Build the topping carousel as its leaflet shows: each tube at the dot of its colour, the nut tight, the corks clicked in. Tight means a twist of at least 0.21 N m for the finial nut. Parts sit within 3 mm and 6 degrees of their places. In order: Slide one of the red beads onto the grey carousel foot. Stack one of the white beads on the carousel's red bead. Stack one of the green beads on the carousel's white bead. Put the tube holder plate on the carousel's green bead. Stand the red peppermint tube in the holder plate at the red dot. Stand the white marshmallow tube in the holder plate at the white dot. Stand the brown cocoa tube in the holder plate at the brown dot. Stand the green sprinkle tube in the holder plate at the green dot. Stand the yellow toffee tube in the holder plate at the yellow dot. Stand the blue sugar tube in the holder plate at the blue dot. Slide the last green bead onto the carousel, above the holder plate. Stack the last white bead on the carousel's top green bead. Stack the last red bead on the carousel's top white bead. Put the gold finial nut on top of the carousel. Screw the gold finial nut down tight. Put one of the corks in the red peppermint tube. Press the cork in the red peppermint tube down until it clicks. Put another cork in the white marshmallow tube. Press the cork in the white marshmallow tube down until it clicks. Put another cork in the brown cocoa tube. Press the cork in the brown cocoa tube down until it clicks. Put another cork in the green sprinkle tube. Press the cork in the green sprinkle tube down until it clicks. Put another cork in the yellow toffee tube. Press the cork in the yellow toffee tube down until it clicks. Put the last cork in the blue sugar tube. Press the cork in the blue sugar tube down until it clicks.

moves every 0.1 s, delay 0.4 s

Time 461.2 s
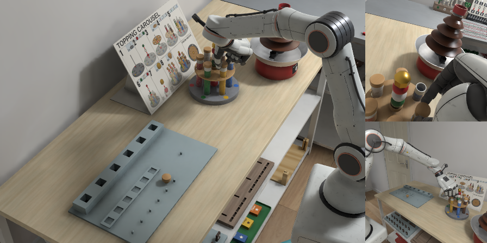C541 R539778655481595523577500564011t521545676i522590678m509564589r485561580l469559572e596682546

Rt500499500i500501500
Rt500499500i500501500
Rt500498500i500502500
Rt500498500i500502500
Rt500497500i500502500
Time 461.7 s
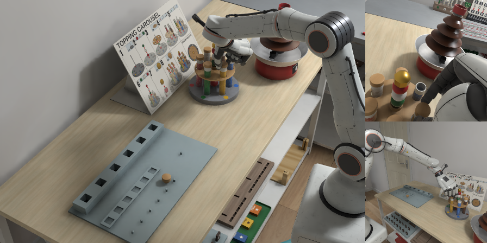C541 R539778655481595523577500564012t521544676i522591678m509564589r485561580l469559572e596682546

Rm500500503r500498503l500499502
Rt501498500m500498509r500499505l501497508
Rm500499506r501496507l500499506
Rm500499509r500498508l500499503
Rm500499508r500499507l501500502
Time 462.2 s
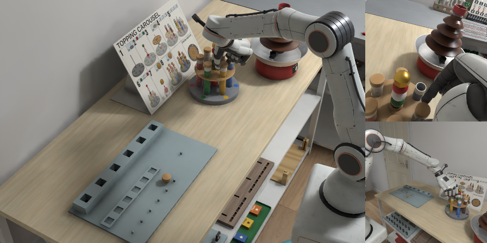C541 R539778655481595523577500564017t521541676i522594679m509564589r485561580l469559573e596682546

R501498499m500500507l501500502
Rr500500503l501500502
R501497499m500500502l500500502
R500493500l500500502
R500487500l500500502
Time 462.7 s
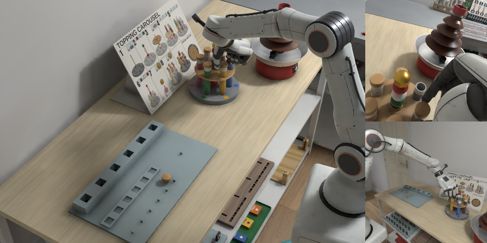C541 R539778655481595523577500564018t522539676i522595679m509561603r486557591l469557580e596682546

R501485499
R501487499l501499501
R501491499l501499501
hold
hold
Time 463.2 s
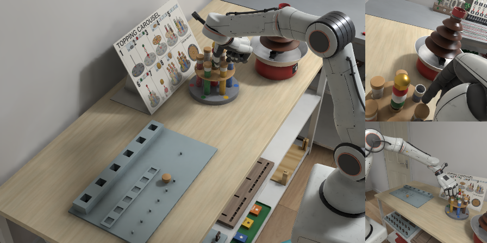C541 R539775655481595524577500564018t522540676i522595679m509561605r486557593l469557583e597681545

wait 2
Rt500502500i500495499
Rt500504500i500493499
Rt500504500
Rt500504500i500496500
Rt500503500i500496500
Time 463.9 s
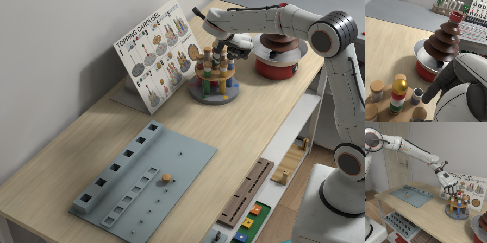C541 R539772655481595523577500564017t522540676i522595679m509561605r486557593l470556584e598681545

Rt499504500i500496500
Rt499504500i500496500
Rt499504500i500496500
Rt500504500i500496500
Rt500504500i500495500
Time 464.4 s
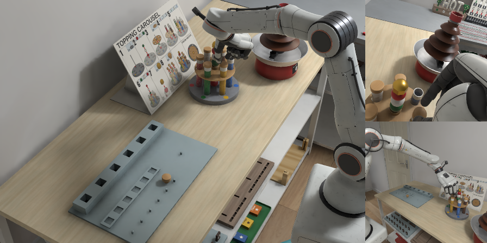C541 R539772655481595523577500564007t522545676i522586678m509561605r486557593l470556584e598681545

Rt500504500i500495500
Rt500504500i500495500
Rt500504500i501495500
Rt500504500
R500500500t500504500
